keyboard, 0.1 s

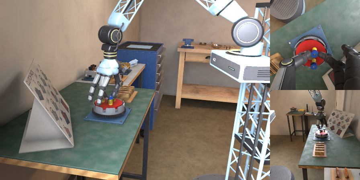R -104 388 1145, 0 100 0, -66 0 -75, 20, tips 0 -25 176, 30 95 177, 0 19 177, -30 95 176. Base. Camera 1353, 1 30 95, 100 -3 0

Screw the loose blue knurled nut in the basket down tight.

> x15
